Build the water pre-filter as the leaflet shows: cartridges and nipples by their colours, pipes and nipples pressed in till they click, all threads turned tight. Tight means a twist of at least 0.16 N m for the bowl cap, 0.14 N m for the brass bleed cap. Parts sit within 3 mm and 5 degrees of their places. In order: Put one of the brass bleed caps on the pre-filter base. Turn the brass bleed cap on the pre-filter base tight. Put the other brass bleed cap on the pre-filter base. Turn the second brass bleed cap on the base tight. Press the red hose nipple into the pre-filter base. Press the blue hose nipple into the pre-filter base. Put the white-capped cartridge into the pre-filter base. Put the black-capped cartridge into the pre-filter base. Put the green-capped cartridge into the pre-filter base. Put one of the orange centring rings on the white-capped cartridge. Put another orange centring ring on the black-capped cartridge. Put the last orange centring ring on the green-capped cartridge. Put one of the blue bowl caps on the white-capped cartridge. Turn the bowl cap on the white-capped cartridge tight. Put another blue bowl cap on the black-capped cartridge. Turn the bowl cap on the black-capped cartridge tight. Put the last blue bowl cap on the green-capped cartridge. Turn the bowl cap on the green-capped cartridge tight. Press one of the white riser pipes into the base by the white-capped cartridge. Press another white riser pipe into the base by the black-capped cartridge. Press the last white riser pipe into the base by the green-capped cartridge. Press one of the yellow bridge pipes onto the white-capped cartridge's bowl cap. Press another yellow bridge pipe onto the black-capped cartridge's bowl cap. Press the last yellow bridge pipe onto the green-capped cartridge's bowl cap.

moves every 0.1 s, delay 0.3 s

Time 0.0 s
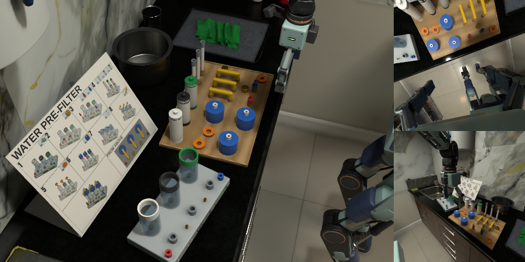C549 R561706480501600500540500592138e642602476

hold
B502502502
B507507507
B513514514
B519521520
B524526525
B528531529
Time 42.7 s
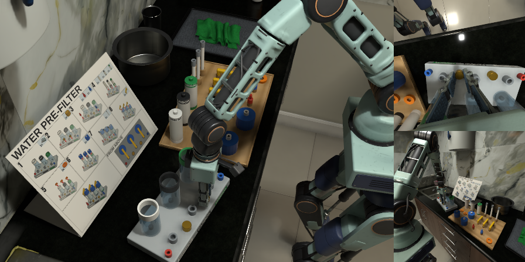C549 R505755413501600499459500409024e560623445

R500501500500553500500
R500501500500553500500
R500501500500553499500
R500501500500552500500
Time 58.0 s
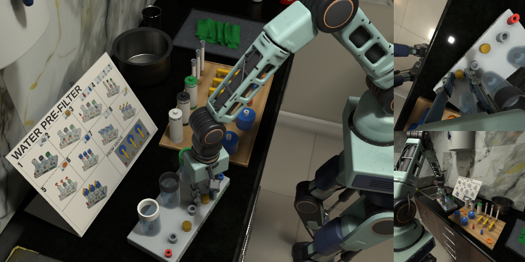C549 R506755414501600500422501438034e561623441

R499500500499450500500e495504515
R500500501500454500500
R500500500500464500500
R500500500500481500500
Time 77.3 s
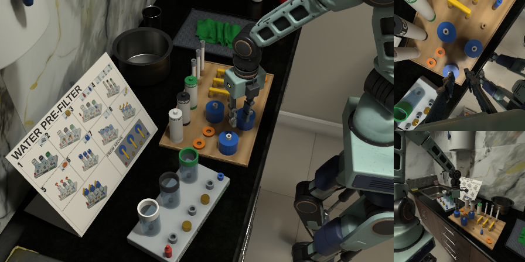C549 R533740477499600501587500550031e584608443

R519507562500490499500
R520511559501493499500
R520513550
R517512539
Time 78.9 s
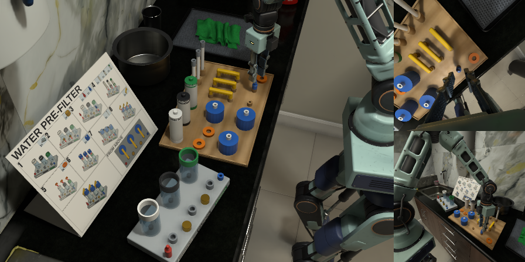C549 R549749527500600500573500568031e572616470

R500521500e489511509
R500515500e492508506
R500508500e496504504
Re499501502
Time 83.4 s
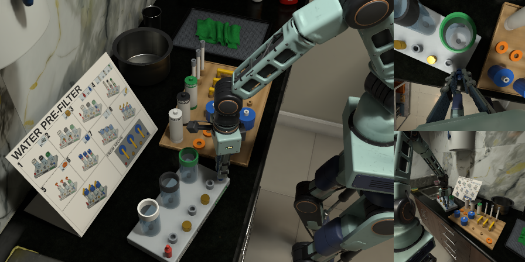C549 R517752432500600500482500598016e574615431

R502516501
R502516501501500498500
hold
hold
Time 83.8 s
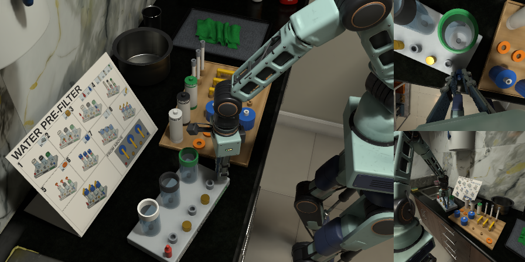C549 R517753432499600500482500598016e573616431

R502512501500500499500
R501507501
R501502501
R500498501500500500500
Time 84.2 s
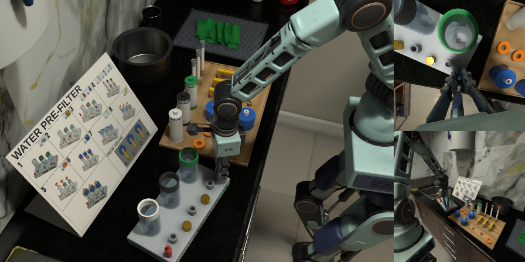C549 R517753432500600500482500598016e573616431

hold
R500497501
hold
hold
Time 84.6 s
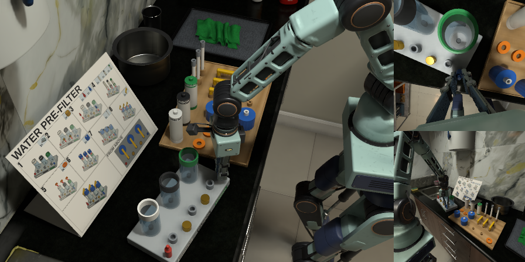C549 R517753432500600500483500598016e574616431

R500500500
hold
hold
hold
R500500500500500500514
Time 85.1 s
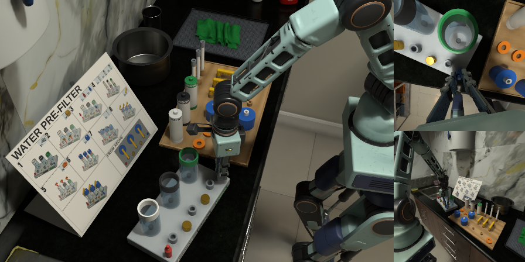C549 R517753432500600500483500598016e573616431

hold
hold
R500500500
R500497500
R500489501
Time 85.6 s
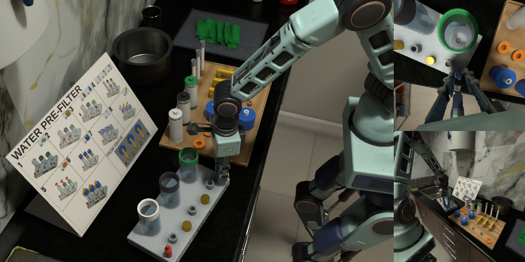C549 R517753432500600500483500598031e573616431

R499477501
R498463503
R492455511500503501526
R481458525500507502500
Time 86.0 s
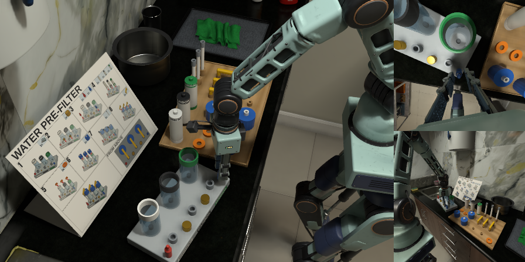C549 R517748433500600500483500598031e577613432

R469464539500511502500
R463471547500512502500
R460475551500513503500
R460478551500513503500
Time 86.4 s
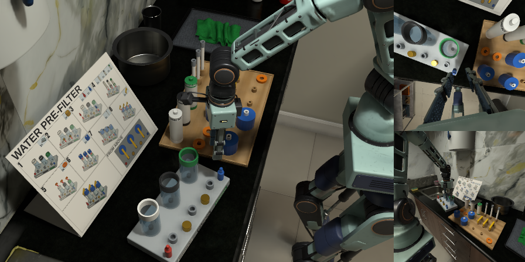C549 R509729442497600500492500600051e583609438

R463486548501512503500
R468502541501509503500
R475514531501506502500
R484517519e481514502
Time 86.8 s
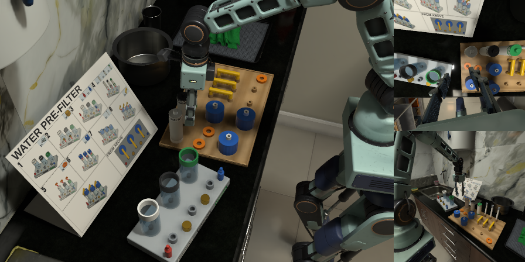C549 R491720464493600501511500599057e573614443

R492513509e490508499
R498506503
hold
hold
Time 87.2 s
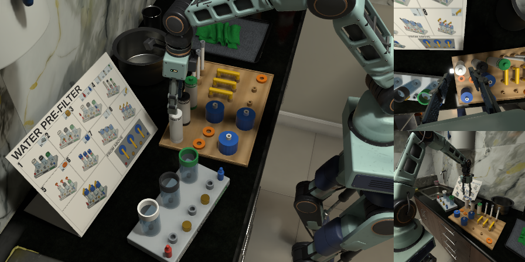C549 R483726474492600501517500599057e564620445

hold
R501506499
R501511499
R501518499
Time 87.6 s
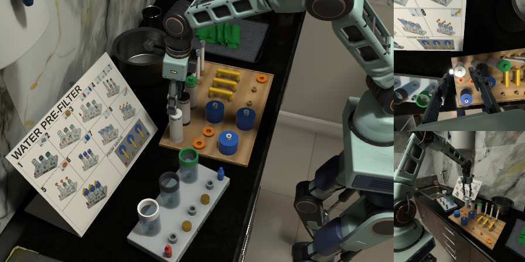C549 R484726474492600502517500599057e564620445

R501522500
R501520500
R500514500
R500506500
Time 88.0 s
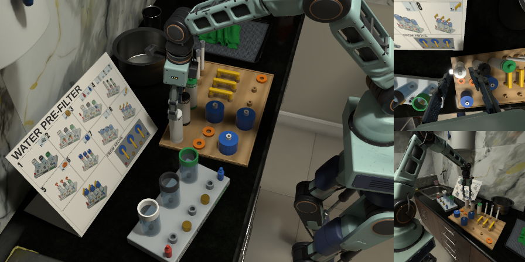C549 R484733474492600502517500599057e562622445

R500502500
hold
R500500500500500501476
hold
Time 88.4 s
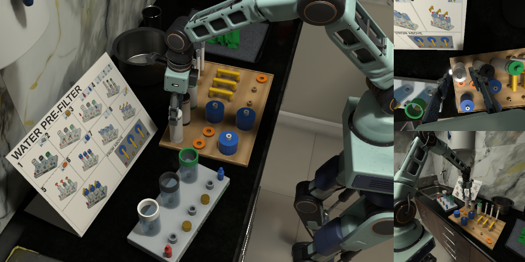C549 R484737474492600502517500599057e560623445

hold
hold
hold
hold
R500500499500500499492
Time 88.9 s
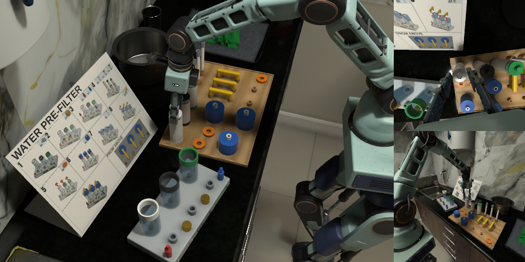C549 R484737474491600502517500599039e561622445

hold
R500500500
hold
hold
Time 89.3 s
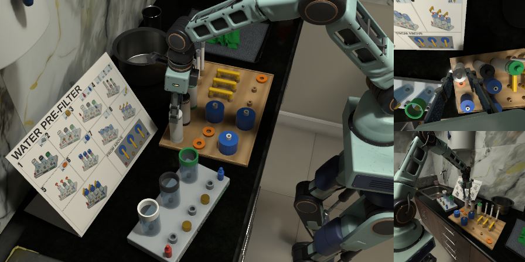C549 R484737474492600502517500599038e561623445

hold
hold
R500493500
R500484499
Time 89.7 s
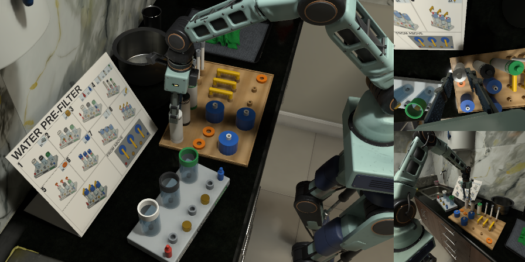C549 R484737474491600502517500599038e561623445

R499469495
R498457488500501501500
R496455472500504500500
R492459456500507500500
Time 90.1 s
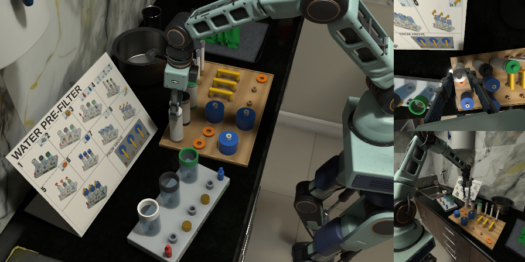C549 R484730473491600502516500599038e563620445

R490467444500508500500
R489474439500508500500e504503474
R489477437500508500500
R489478436500508500500
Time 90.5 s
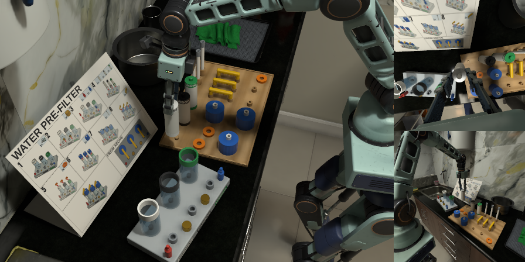C549 R481712455491600503525500597038e570616438

R489478437500509500500
R489479438499509501500
R489481438499508501500
R490486439500507500500
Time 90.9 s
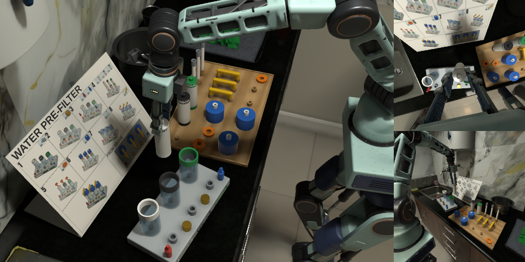C549 R476702427492600505538498593038e569620426

R491501445500505500500
R492516455499503501500
R495518471
R497513485
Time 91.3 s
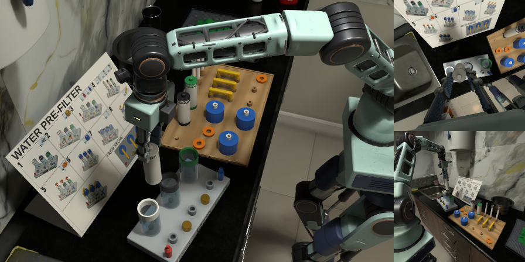C549 R472697401493600506547498588038e563630416

R498506494
hold
hold
hold
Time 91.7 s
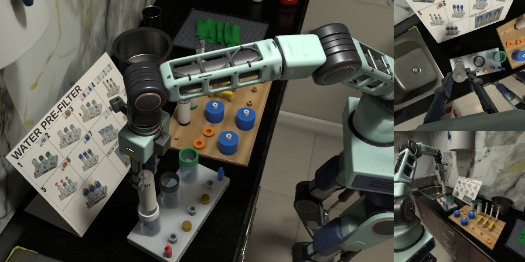C549 R470703392492600505548499588038e561634413

hold
R500504501
R499508502499500499500
R499510501
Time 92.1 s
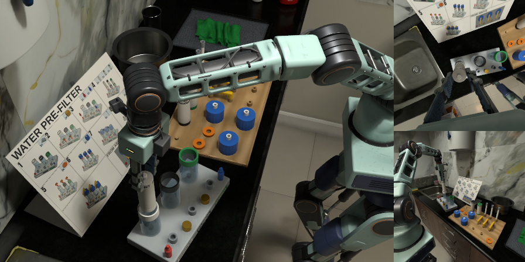C549 R470703392492600505548500588038e561634413

R499512501
R500517500
R500522500e501503493
R500527500
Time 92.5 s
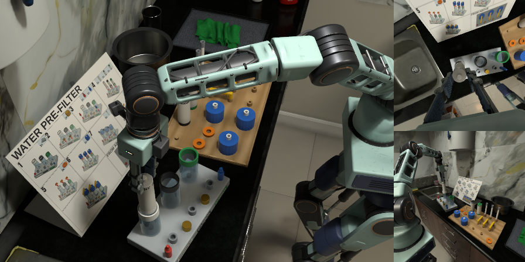C549 R470707393493600504548500588038e560635413

R500530500
R500530500
R500527500
R500521500
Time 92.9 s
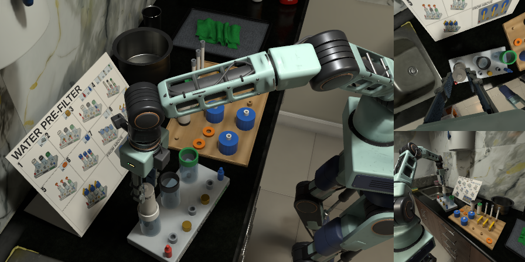C549 R470719393493600504548500588038e560637411

R500515500
R501511500
R501509500
R500505500
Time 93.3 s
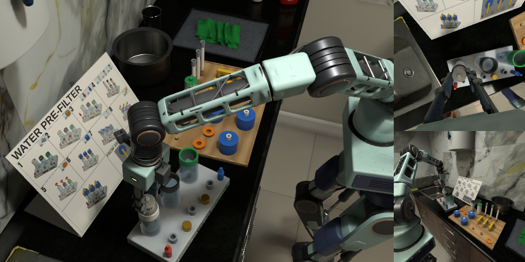C549 R470728393493600504548500588038e559639409

hold
hold
R500501500500500500516
hold
hold
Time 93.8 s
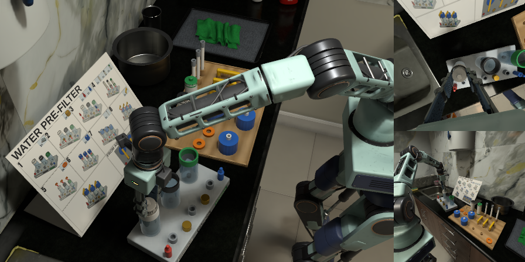C549 R470731393493600504548500588038e558640409

hold
hold
hold
R499496500
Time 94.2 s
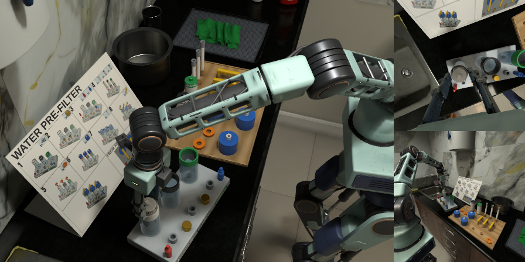C549 R470731393493600504548500588054e558640409

R500489500
R501478503
R503465506
R509466518500499500500
R518479535500498499500
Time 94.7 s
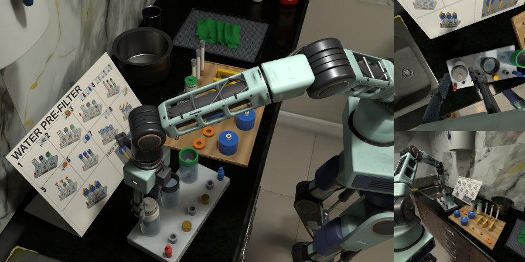C549 R470728393493600504548500588054e559638410

R523492550499498498500
R525500558499498498500
R524504561499498498500e515478523
R521505563500497497500
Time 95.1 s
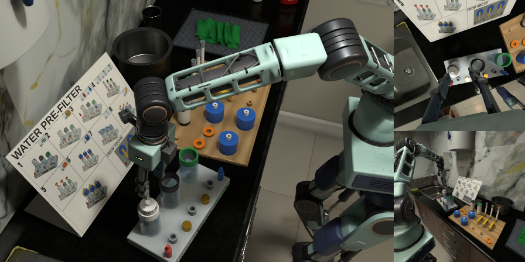C549 R476716404493600504547500589054e566626417

R517505565500497497500
R512504567500498498500
R508504567500498498500
R504505567500497497500
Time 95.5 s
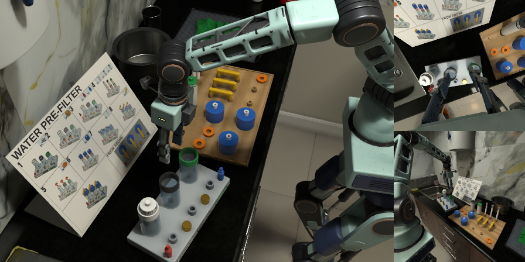C549 R485718432496600502543500590054e571618429

R500505566
R497505566500498498500
R499509561e482512522
R503515554500499499500
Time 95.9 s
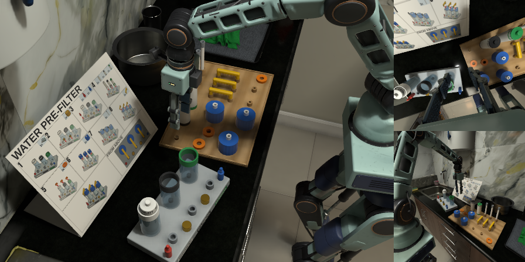C549 R488720461499600500539500592054e567618441

R505516541
R504511526
R502506513
hold
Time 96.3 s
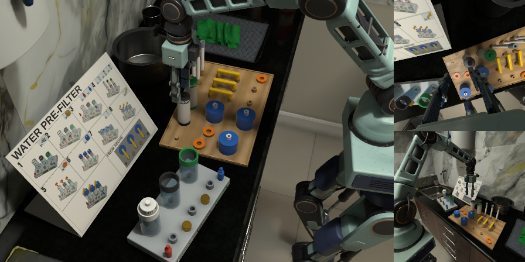C549 R489725487501600499538500593054e560623451

R500501500
hold
hold
R500504500
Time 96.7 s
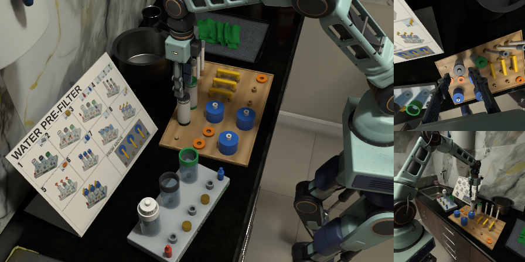C549 R489727492500600500538500593054e560623452

R500510500
R499517500
R500521500
R500519500
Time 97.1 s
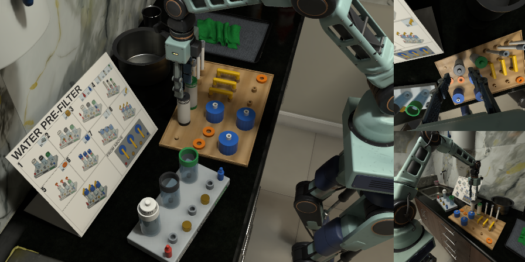C549 R489729492500600500538500593054e559624452

R500512500
R500506500
hold
hold
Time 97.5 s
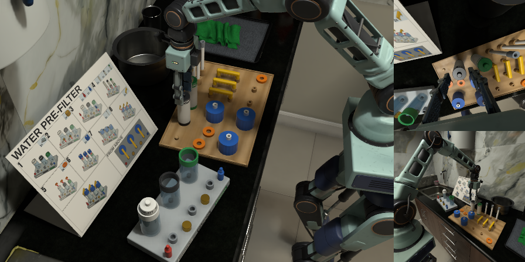C549 R489736492500600500538500593055e556626453

R500500500500500500478
hold
hold
hold
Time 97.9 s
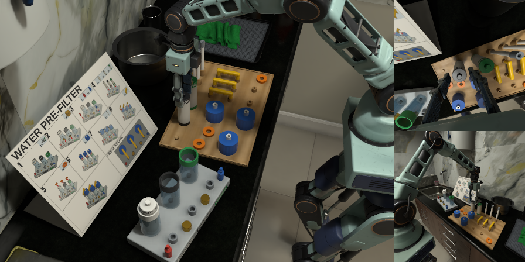C549 R489737492500600500538500593054e556627453

hold
hold
R500500500501500500492
hold
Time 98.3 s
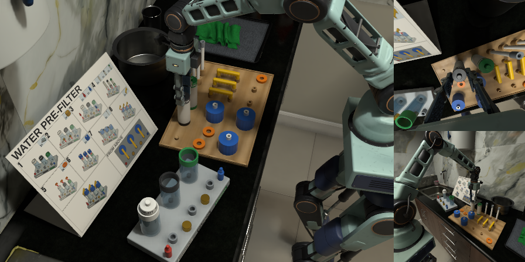C549 R489737492500600500538500593039e556627453

hold
hold
hold
R500493500
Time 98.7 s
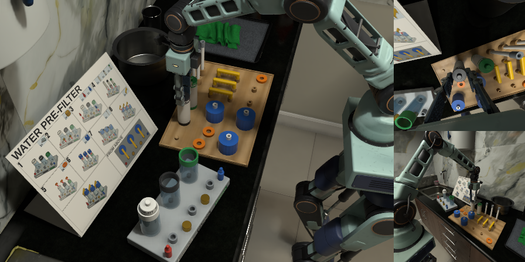C549 R489737492500600501538499593038e556627452

R500484499
R500472494
R498462485500501500500
R497462468500502500500
R495466452500502500500
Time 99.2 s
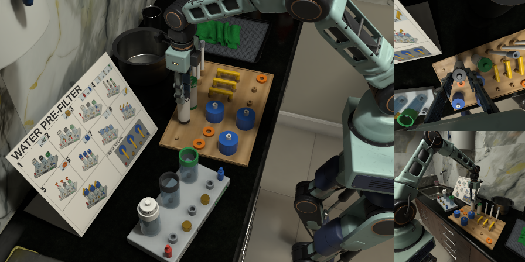C549 R489733491500600501538499593038e559624451

R494470444500503500500e514491475
R494472441500503499500e512494475
R495475441499503499500e510496478
R494474441499503500500
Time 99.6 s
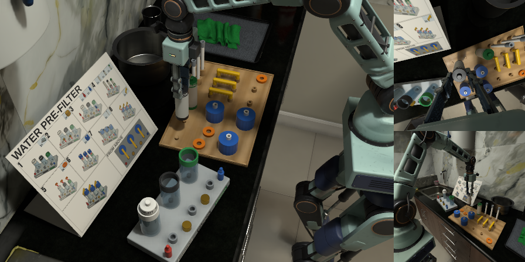C549 R488717475500600501540499592038e566618443

R494474441499503500500
R494475441500503500500
R494479441500503500500
R495484441499503499500
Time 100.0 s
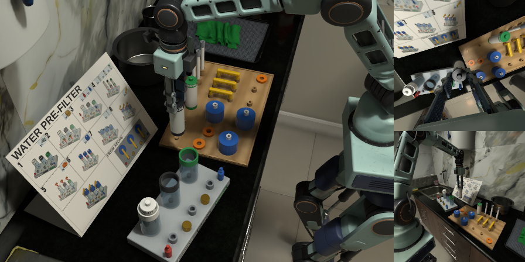C549 R485705449500600501545499589038e570617434

R495499449499502500500
R496514459
R497518473
R498513485
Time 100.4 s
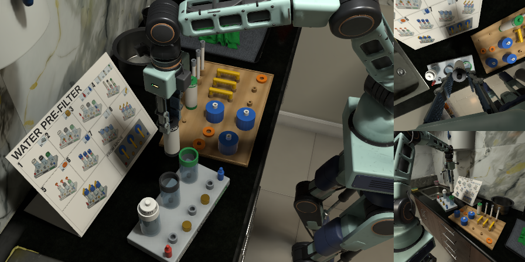C549 R483697424501600501549498587038e569620426

R499506494
R500502499500500500500
hold
hold
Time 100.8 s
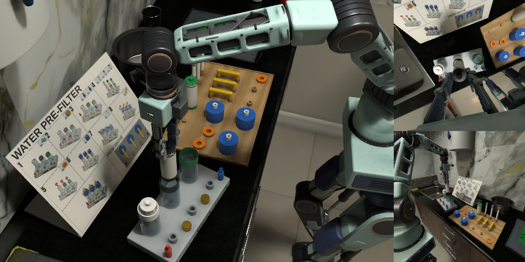C549 R482703413501600501549499587038e568622422

R500504501499500500500
R500509501
R500513500
R501516500
